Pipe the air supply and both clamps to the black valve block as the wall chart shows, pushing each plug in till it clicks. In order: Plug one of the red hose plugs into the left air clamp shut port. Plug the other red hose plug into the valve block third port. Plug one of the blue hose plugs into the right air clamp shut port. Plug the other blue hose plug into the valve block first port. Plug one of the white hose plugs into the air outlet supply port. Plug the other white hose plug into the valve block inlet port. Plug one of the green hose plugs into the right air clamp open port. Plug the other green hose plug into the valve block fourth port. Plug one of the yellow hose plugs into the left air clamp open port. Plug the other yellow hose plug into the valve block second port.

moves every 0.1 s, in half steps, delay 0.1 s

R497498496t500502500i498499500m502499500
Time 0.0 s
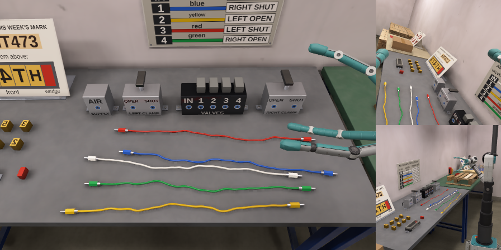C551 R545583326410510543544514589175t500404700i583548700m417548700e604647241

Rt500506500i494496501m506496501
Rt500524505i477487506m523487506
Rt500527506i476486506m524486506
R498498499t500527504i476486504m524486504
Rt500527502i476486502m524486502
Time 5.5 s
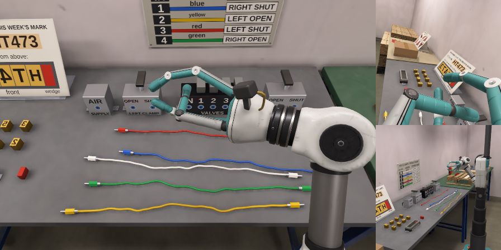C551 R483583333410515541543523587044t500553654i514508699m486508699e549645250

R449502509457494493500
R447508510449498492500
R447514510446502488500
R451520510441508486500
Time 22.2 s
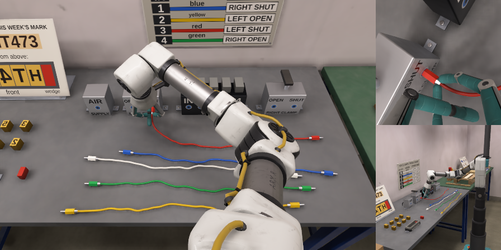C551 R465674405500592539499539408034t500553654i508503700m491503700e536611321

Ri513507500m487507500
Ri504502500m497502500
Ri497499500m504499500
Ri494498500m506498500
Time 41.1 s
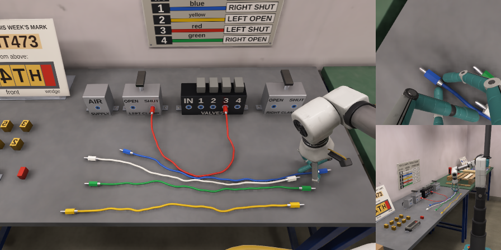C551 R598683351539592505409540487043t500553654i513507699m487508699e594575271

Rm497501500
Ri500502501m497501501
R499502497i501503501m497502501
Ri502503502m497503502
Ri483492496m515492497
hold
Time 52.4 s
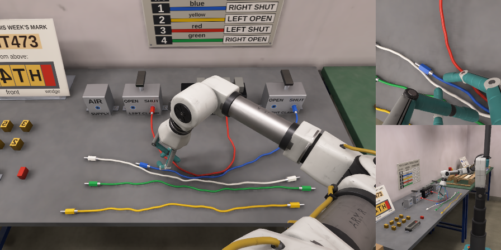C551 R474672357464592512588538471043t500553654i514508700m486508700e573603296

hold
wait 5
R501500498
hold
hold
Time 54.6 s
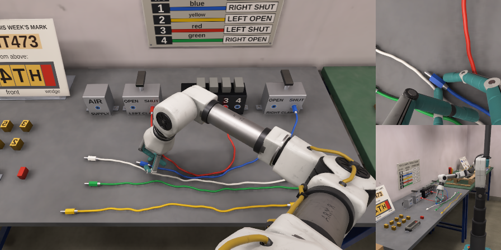C551 R463682360463592512588539471043t500553654i514508700m486508700e563611301

R514504507501514498500
R513510500
R509510495500506500500
R503508495
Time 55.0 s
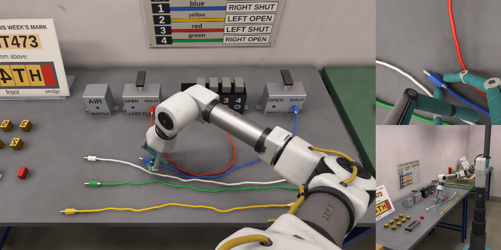C551 R466683362465592514586538465043t500553654i514508700m486507700e564611301

hold
Ri499501500m501502500
Ri499502500m501503500
Ri498503500m501504500
Ri498504501
Rm501505500
R500498496i498504501m501505501
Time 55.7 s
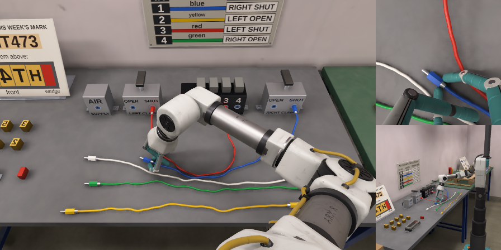C551 R466683362464592515585539464043t500553654i513507699m487508699e564611300

R503498495500502500500
hold
R503502495i502498499m498497500
R503504495i504496499m497494500
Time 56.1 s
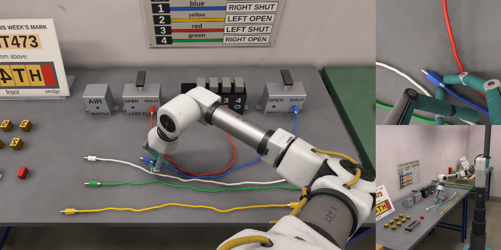C551 R466683362464592515585539463043t500553654i511509700m488510699e565611300

Ri506496499m495493500
R499502497i502500500
Ri499503501m498500501
Ri496506502m501504500
Ri495508503m504507500
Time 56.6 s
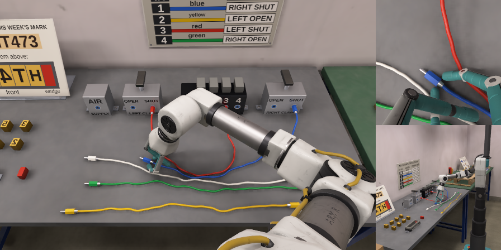C551 R467684362464592515585539463044t500553654i515505699m484503699e565611299

Ri494510503m506510500
Ri491503501m514499498
Ri480494494m518491495
Ri482495494m514490495
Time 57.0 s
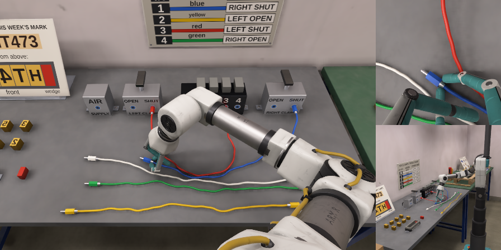C551 R467683362464592516585539463041t500553654i511507701m491510699e565611300

Ri484498496m511494496
Ri487503497m513498496
Ri488504497
Ri488504497
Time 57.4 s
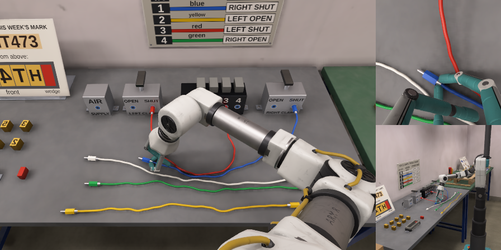C551 R467684362464592515585539463035t500553654i508503700m492505699e565611299

Rm513497496
Ri489503498
Rm513496496
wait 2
R499478497500504500500
R502452501500510500500
R514424509500522500500
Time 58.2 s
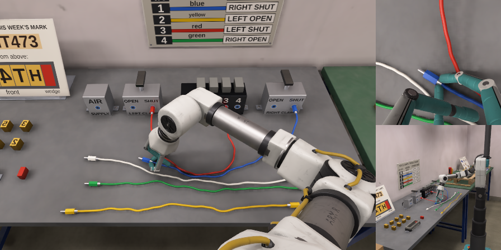C551 R467683362464592515585539463035t500553654i509503700m492506699e565611300

R527412517500536500500i486500496
R546422528500546500500i484498496
R562440538500550500500
R576464544500552500500i484498495
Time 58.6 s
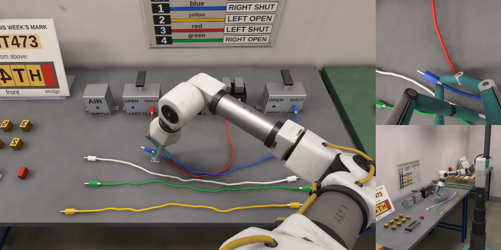C551 R471671365467592521577539450036t500553654i509504701m492506700e568606300

R587482550499552497500i485499496m515496495
R594492553499552497500
R598496555501552498500
R595496557500552500500
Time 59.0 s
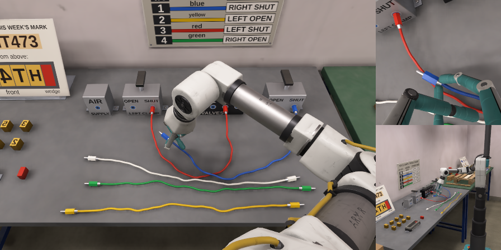C551 R485667373475592529560538430035t500553654i508504702m491506700e573602297

R589498559500552500500
R577504562501552498500
R564512565501552498500
R546524563503552499500
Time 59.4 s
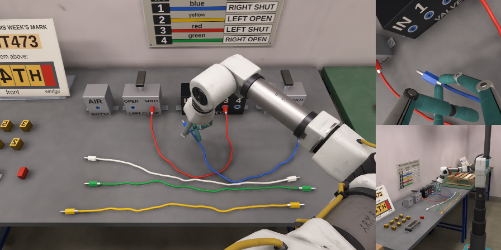C551 R500667383484592535537538415035t500553654i507504702m491506700e575600296

R532532559503552499500
R517532548501546498500
R507526536501540498500
R502518525501530498500
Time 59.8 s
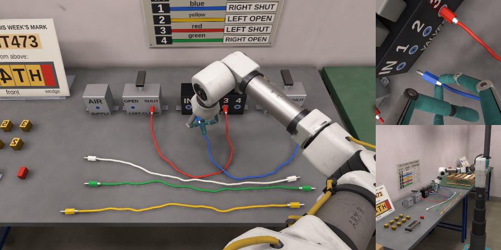C551 R507672392493592538515538409035t500553654i507503702m491506700e571603299

R499510517501520498500
hold
hold
R500498500502502501500
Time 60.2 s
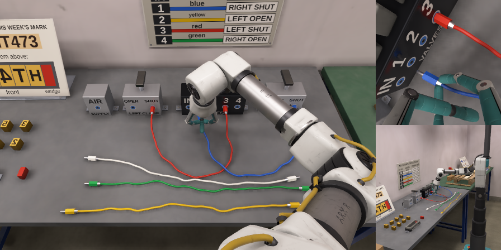C551 R508675397500592538500538408035t500553654i507503702m491506700e567606302

hold
hold
hold
R503492508500504500500
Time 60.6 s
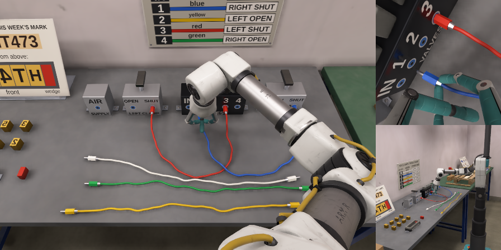C551 R509675397500592539499539408035t500553654i507503702m491506700e567606302

R507490519500508500500
R507490523
R503494521
R501496516
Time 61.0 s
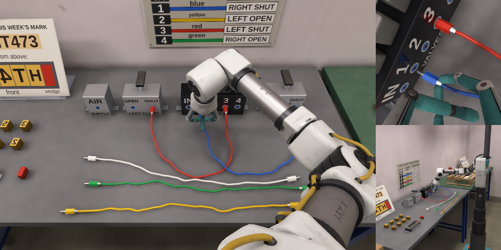C551 R510674399501592539497539408035t500553654i507503702m491506700e566606303

R499494513
R496494509
R492492507
R491492509
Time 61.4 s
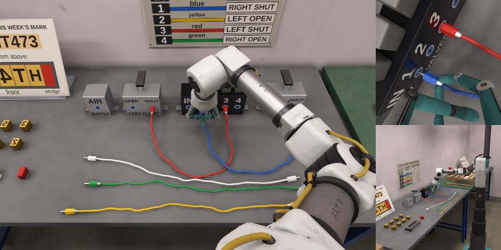C551 R510674402501592538496538408035t500553654i508504702m491506700e565606304

R490492511
R492490516
R494490522
R498490528
